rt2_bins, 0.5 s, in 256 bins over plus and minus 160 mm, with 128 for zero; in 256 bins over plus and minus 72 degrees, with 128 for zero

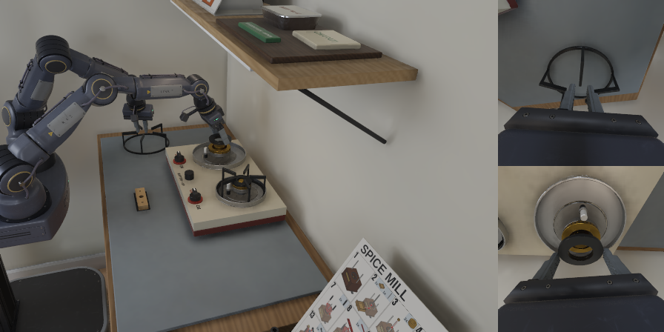R 728 -22 165, 40 7 -91, -17 99 0, 85. L 471 238 106, 11 33 -94, -95 32 0, 22. Base. Camera 335 -1343 827, 31 81 -50, 94 -34 4

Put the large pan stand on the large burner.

0 129 128 123 128 128 128 79 128 128 128 128 128 128 204 128 128 128
